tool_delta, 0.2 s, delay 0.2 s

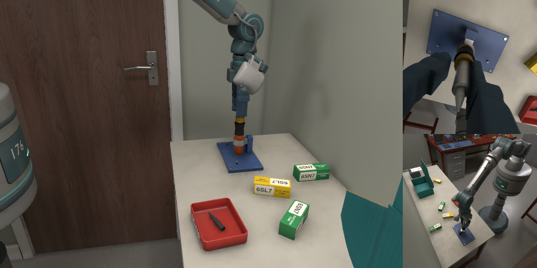R 119 316 836, 0 100 0, 18 0 -98, 26. Camera 478, 0 42 91, 100 1 0

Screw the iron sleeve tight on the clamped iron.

R500499500500500508474
